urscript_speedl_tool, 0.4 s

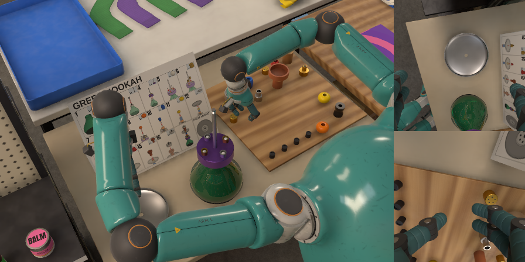R 94 1118 1012, 17 97 16, -73 1 69, 32, tips 0 -25 145, 12 24 146, -12 24 146. L -228 958 690, -1 100 0, -31 -1 95, 126, tips 0 75 145, 12 -74 147, -12 -74 147. Base. Camera 1231, -4 76 65, 100 5 0

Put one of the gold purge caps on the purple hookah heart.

speedl(in_tool([-0.028, 0.137, 0.083, 0.08, -0.01, 0.38]), a=5) # right
rq_move(191) # right
set_thumb([0.000, 0.000, 0.000]) # right
set_index([0.000, 0.000, 0.000]) # right
set_middle([0.000, 0.000, 0.000]) # right
speedl(in_tool([0.000, 0.000, 0.000, 0.00, 0.00, 0.00]), a=5) # left
rq_move(0) # left
set_thumb([0.000, 0.000, 0.000]) # left
set_index([0.000, 0.000, 0.000]) # left
set_middle([0.000, 0.000, 0.000]) # left
set_base([0.000, 0.000, 0.000])
